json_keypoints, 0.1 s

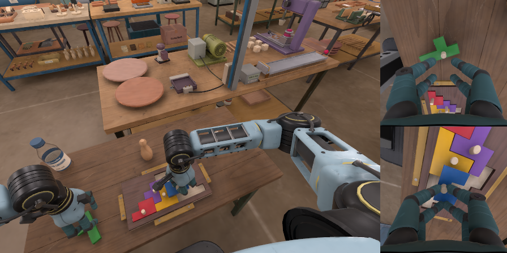R 347 -85 51, 0 0 -100, 93 36 0, 6, tips 18 -10 130, 19 12 130, -19 5 128, -19 -6 128. L 351 209 64, 0 0 -100, 100 1 0, 26, tips 19 21 131, 19 -21 131, -19 -22 131, -19 21 131. Base. Camera 126 -28 605, 61 -24 -75, -37 -93 0
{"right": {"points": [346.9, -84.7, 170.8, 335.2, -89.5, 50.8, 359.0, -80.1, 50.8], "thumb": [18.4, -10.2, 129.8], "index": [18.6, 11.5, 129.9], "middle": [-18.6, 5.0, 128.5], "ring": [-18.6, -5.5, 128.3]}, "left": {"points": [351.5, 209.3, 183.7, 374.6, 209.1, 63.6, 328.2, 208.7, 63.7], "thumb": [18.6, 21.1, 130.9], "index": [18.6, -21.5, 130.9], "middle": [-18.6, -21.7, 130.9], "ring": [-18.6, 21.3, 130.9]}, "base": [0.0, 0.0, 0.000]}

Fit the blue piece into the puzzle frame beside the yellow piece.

{"right": {"points": [348.0, -85.5, 170.5, 338.9, -89.2, 50.5, 357.6, -81.9, 50.5], "thumb": [18.4, 3.6, 123.0], "index": [18.6, -11.5, 117.9], "middle": [-18.6, -12.9, 118.4], "ring": [-18.6, 12.4, 118.3]}, "left": {"points": [351.6, 207.7, 183.1, 374.7, 207.6, 63.1, 328.2, 207.2, 63.1], "thumb": [18.6, 21.2, 130.9], "index": [18.6, -21.6, 130.8], "middle": [-18.6, -21.8, 130.8], "ring": [-18.6, 21.4, 130.8]}}
